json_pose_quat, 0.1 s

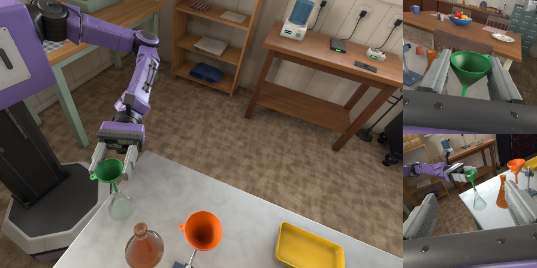R 499 -311 268, 27 96 -7, 96 -28 -10, 94. L 562 -15 178, 50 -87 1, -87 -50 0, 53. Camera 805 -163 579, -26 64 -73, 86 50 13
{"right": {"position": [0.499, -0.311, 0.268], "rotation": [0.438, -0.604, -0.412, -0.523], "gripper": 0.094}, "left": {"position": [0.562, -0.015, 0.178], "rotation": [0.356, 0.608, -0.355, 0.615], "gripper": 0.053}}

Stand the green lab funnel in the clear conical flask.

{"left": {"position": [0.561, -0.015, 0.152], "rotation": [0.353, 0.613, -0.352, 0.613], "gripper": 0.049}}
